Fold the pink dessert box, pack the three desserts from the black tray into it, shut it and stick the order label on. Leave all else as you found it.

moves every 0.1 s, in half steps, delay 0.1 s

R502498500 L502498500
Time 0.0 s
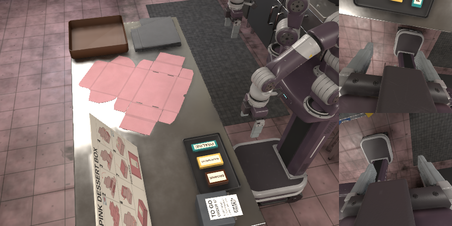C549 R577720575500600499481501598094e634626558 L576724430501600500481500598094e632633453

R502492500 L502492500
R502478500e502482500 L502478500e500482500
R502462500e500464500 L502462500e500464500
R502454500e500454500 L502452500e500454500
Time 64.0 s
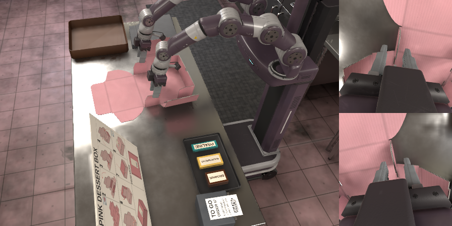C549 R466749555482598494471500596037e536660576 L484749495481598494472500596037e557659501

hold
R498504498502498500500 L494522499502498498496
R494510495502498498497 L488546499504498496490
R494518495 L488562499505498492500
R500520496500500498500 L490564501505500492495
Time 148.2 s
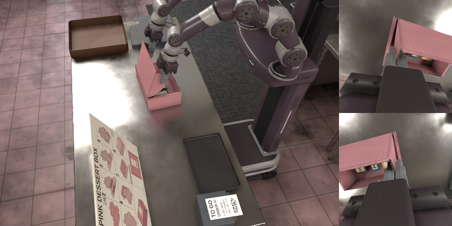C549 R478731547475597493479501598006e550643575 L493733497478597494461496592006e568643503

R491514491495504512500 L490504499497502512500
R483518492496500518500 L484508496494506516500
R479522494496496522500 L481512494492510519500
R475524493498494524500 L477516492490510523500
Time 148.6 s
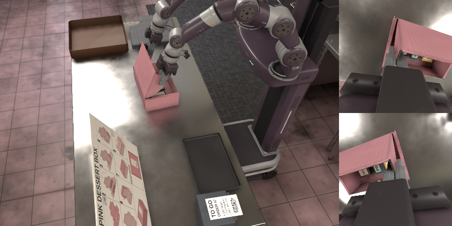C549 R475733546465593490483504599006e550643574 L490735496468594491463496593006e569643503

R472526495497492526500 L475516491489510525500e498506502
R472524495500492524500 L477516492490510523500e494506501
R474522495500492522500 L477514492490508521500
R480518496500494516500 L482510494492506515500
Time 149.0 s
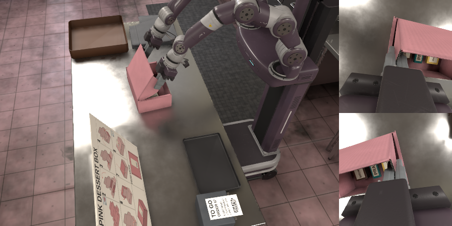C549 R469737545449585486478503597006e549645574 L485739493452587487470498595006e568645503

R488514499501494510500 L490506497495506510500
L496502500497504506500
R500506500502500502500 L500498502
hold
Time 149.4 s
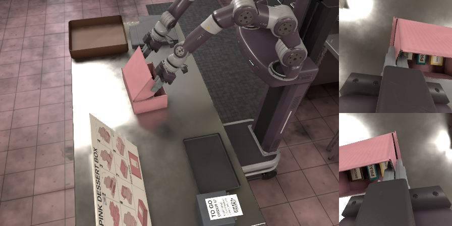C549 R467739544443581483474502597006e549647574 L482740492446583485473500596006e568648503

hold
hold
R502504498502500498510
R502504498502500498508
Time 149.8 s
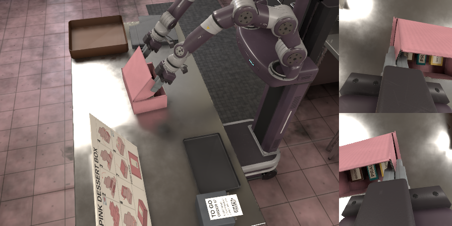C549 R467739544443581484474502597006e549647574 L482740492446583485473500596006e568648503

hold
hold
R504494500500500502500
R514476503500496504500
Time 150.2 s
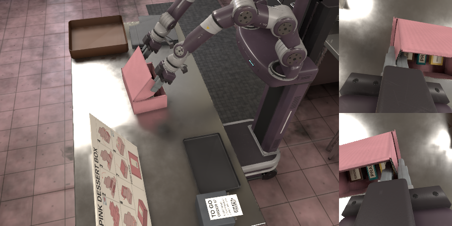C549 R467740544444581484474501597014e549648574 L482740492446583485473500596006e568647503

R523456508502490504506
R531446511505490494500
R537454512510492483500
R537460508512488479519
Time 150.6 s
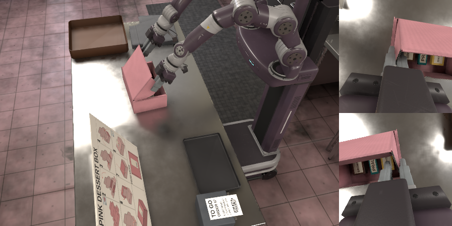C549 R471731546446582483469499595020e553640576 L483740493446583485473500596006e568647503

R533458493520466484500
R528458477529438491515
R520466464532422497500
R514470459534416501508
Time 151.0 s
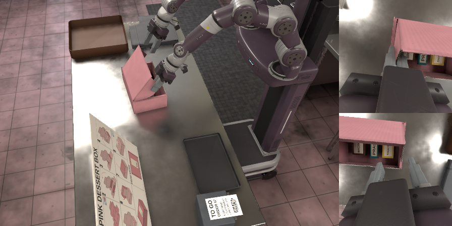C549 R477722543459590483435485575054e556634576 L483740493446583485473500596006e568647503

R510476459534414503500
R506478458532414503500
R504486460532416503500
R498488460532418505500
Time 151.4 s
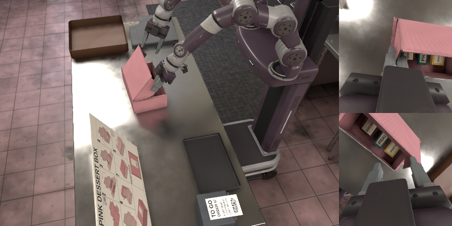C549 R479718534468593482406471517062e555636573 L483740493446583485473500596006e568647503

R490504461528428505500
R479522466522444502491
R470538475512466501500
R465544484504488502485
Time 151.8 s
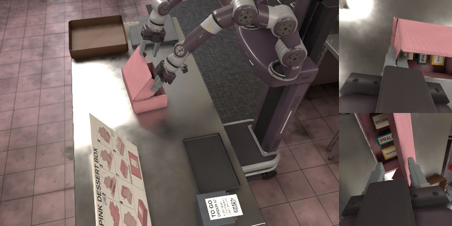C549 R475722527473595485409470472053e548646567 L483740493446583485473500596006e568647503

R471538491500498502500
R479528494
R486516497
hold
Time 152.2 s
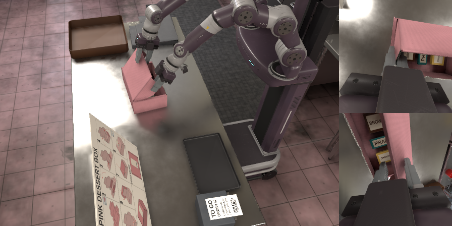C549 R469729525473595484409470471038e544653565 L483740493446583485473500596006e568647503

hold
hold
R502498502 L502498500500500502508
R502498504500498500500 L504494500
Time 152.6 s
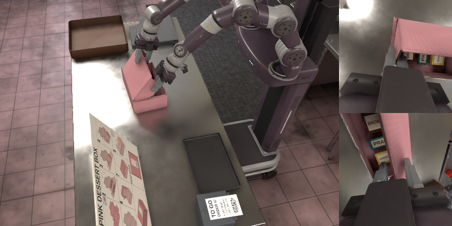C549 R469729525473595484409469471038e544653565 L483740493446583485473500596006e568647503

L516476506499496506500
L529454507499492508503
L548436501503492492500
L565428493509496475500
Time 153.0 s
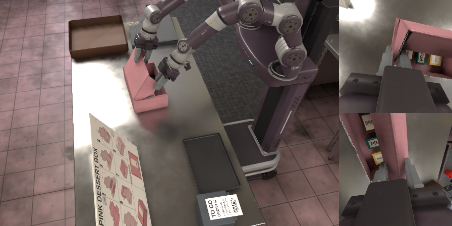C549 R469729525473595484410469470039e544653565 L488732493447583482469500595017e575641504

L567450456509500475500
R500502502500500500503 L557470415505502486513
R506504503500500498500 L547486388503500492500
R514508503 L538492385503500492509
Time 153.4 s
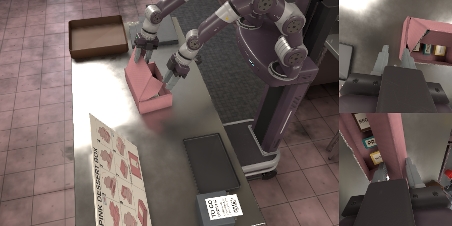C549 R469729525473595484410469470042e544653566 L500725478457589486469499595031e581631496

R519514506500500500500 L526494400501500492500
R523520506500500504500 L518496421501500492500
R523522508 L511498455
R523524508
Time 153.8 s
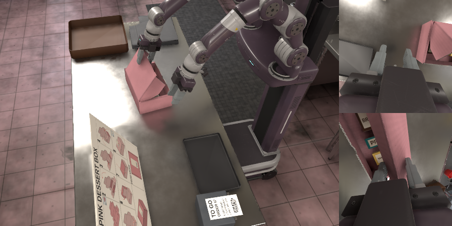C549 R472732526471594484410467470042e545650566 L504724462461591488469499595040e582632489

R521528506
R521530506498500500497 L502498502
R519532506
R518532506500500500500
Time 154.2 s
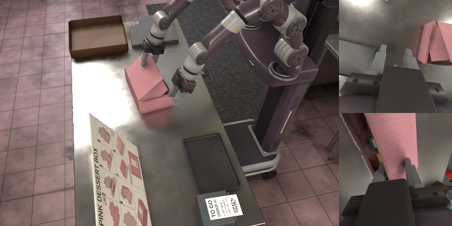C549 R476737528470594483411466470040e547649566 L504724461461591488469500595040e582632488

R516532506500500500500
R516534504500502498521
R519534506501502490500
R523528508504500482516
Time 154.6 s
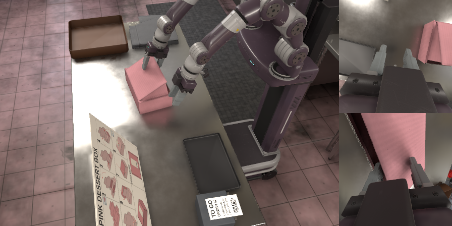C549 R480744529470594484411466471062e547650566 L504724461461591488469500595040e582632488

R527524511504500478500
R527522509506500479508
R523518508506500481500
R518516506506500481500
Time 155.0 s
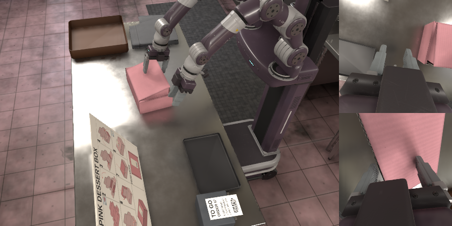C549 R484748530483598488407480469085e545653565 L504724461461591487469500595040e582632488

R510516505506502481500
R506516503504500484500
R504514502503500488500
R502514502
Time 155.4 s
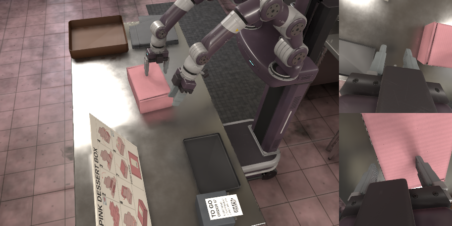C549 R485751531493599491406490469084e543657564 L504724461461591488469500595040e582632488

R502510502500500496500
hold
hold
hold
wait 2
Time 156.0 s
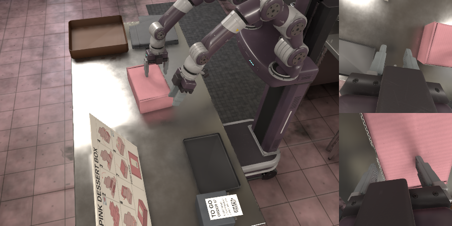C549 R486752531495599491405492469084e541659564 L504724461461591488469500595040e582632488

L500498502
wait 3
R502476502 L519498512500500498500
R500448504500506498491 L536498520500498496500
R487428509496528500500 L546496523501498494500
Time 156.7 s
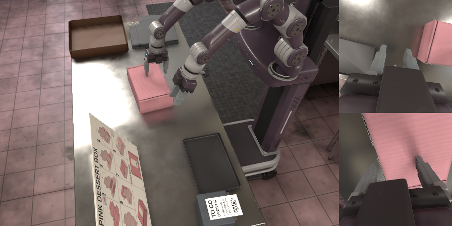C549 R485747531495600491405493470079e542657565 L507724463462592488468500595040e584631490

R474432517490552501485 L546498523503498494500
R461454524488572503500 L529498515
R451474527486582503488
R449486529486588503500
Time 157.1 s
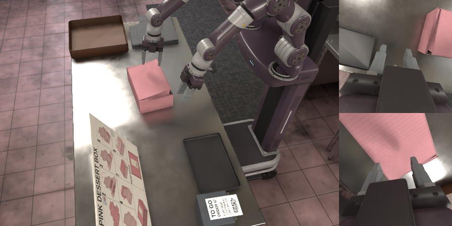C549 R479738534490599488401491510052e543653568 L513724466465593488468500595040e587628491

R449486529485590505489
R451486529485588505500
R453484531483588504489
R453484531483588504500
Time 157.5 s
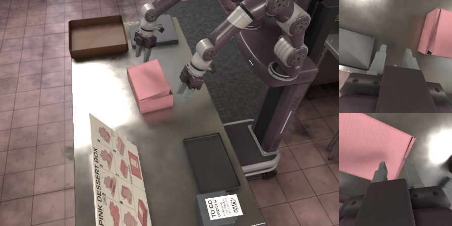C549 R467735540480597487428494569030e540654571 L513724465465593488468500595040e587628491

R455486530487580505500
R472492517492550503500
R491496507498520502500
L504498500
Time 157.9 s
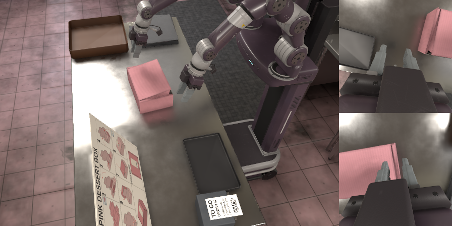C549 R459733544473596491468500595030e538657573 L513724465465593488468500595040e587628491

hold
hold
hold
R524502482
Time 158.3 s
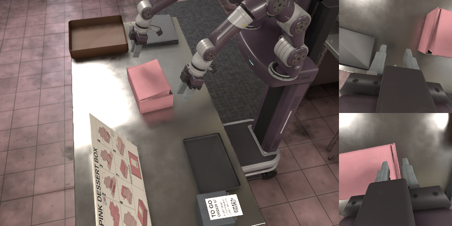C549 R460733544473596491468500595030e538657573 L513724465465593488468500595040e587628491

R548504461500500498497
R570506441500500496500
R584508428
R588510424501500494500
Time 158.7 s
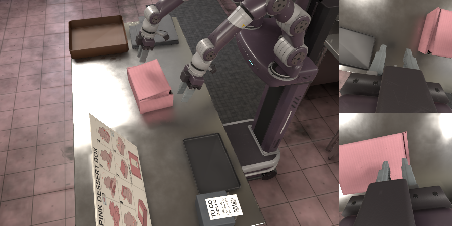C549 R473735533474596492468500595027e545651567 L513724465465593488468500595040e587628491

R583516430
R555532453500500496500
R526548479
R508546497
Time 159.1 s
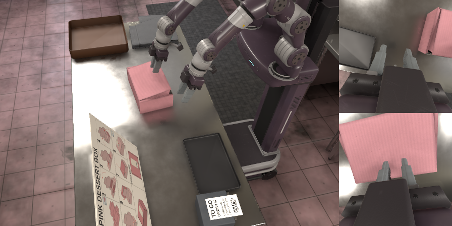C549 R485742523476597493468499595027e549651561 L513724465465593488468500595040e587628491

R504536500
R504528502
R502528502
R502528502
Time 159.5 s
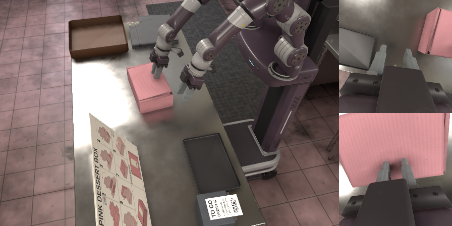C549 R485749523477597492468500595027e547654560 L513724465465593488468500595040e587628491

R502528502
R502516502
R502512502
hold
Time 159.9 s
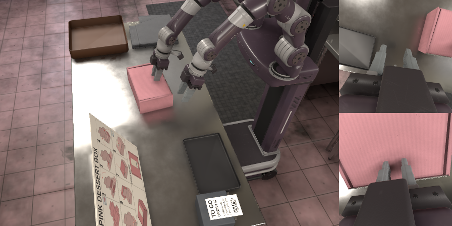C549 R485751523476597492468500595027e547656559 L514724465465593488468500595040e587628491

hold
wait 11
R502504502
R502496502
R502482502
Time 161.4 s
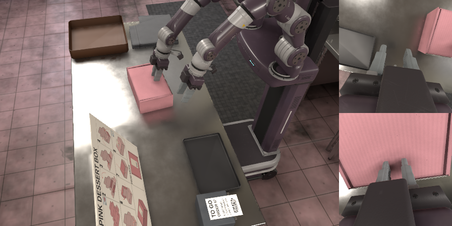C549 R485751523477597492468500595027e547656559 L513724465465593488468500595040e587629491

R500466504
R488450515
R473448531500500502500
R447454551498500504500
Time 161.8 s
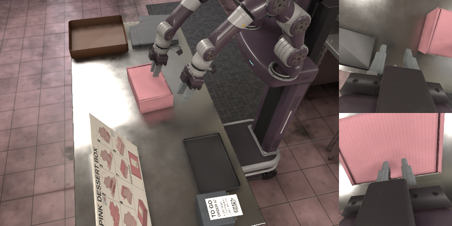C549 R483744524476597492468500595027e548653561 L513724465465593488468500595040e587628491

R429464565497500506503
R424470571499500506500
R429470567499500506500
R442476558499500506500
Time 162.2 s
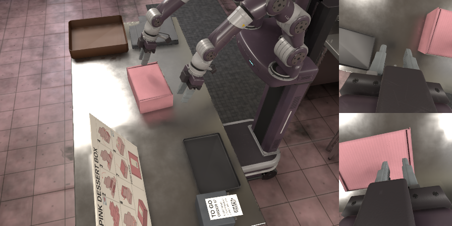C549 R466735539473596490468500595030e541654570 L513724465465593488468500595040e587628491

R457482544
R475488526500502504500
hold
hold
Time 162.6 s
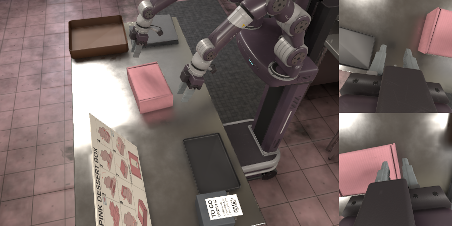C549 R460733545471595490468500595030e539656573 L513724465465593488468500595040e587628491

hold
L500498496498500502500
L492498475491502505500
L479498434481506510500
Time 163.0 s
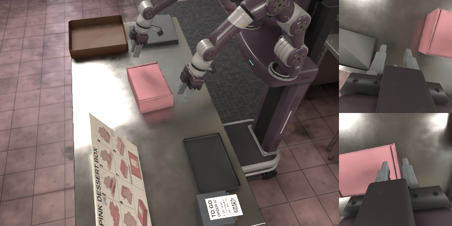C549 R460733545470595490468500595030e539656573 L512724463463592486468502595040e587629490

R502498500 L466496384468510517500
L458494341458514522500
L457486307445522527500
L465480287435530528500
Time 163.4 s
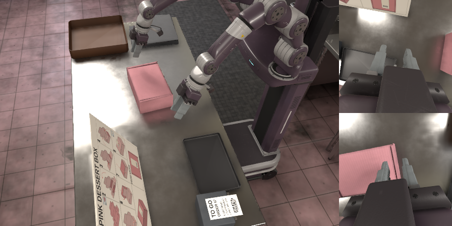C549 R460733545470595490468500595030e539656573 L504723432449579466477525594040e583635480

L484476285429538527500
Re496504500 L507478292427548525500e515576389
L537488317428556521500e536586383
Re498506500 L568512360432560515500e552592387
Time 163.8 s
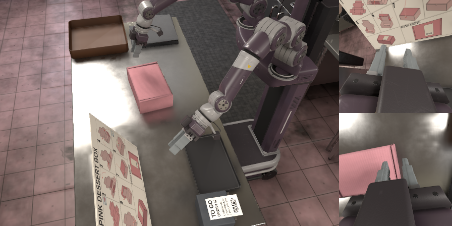C549 R460733545470595490468500595030e539656573 L505721391424549457500566575040e586649458

L607532396441560508500e569588392
L654544409444552498500
L687550420446540493500
L697550442453534491500
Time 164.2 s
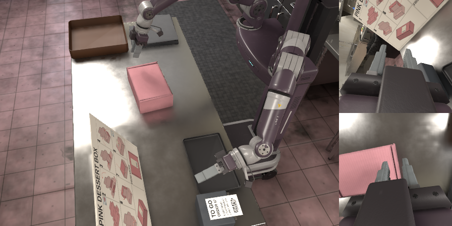C549 R460733544470595490468500595030e539656573 L529729373411536471521588543040e598662442

L684548468461530492500
L662544488469524493500
L630536503477520494500
L596526510484514496500
